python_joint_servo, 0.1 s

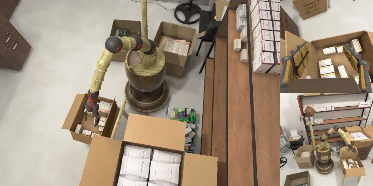R joints 125 37 2 105 -93 -13 78, -338 -646 766, -13 -59 -80, -97 25 -3, 87. Torso joints 45. Base. Camera 212 -1007 2323, -12 39 -91, 98 18 -5
arm.servo_j([2.176, 0.646, 0.040, 1.833, -1.620, -0.234, 1.357])
arm.gripper.move(0.087)
torso.move(0.045)
base.move(0.000, 0.000, 0.000)

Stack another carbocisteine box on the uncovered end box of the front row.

arm.servo_j([2.223, 0.794, 0.058, 1.701, -1.647, -0.379, 1.274])
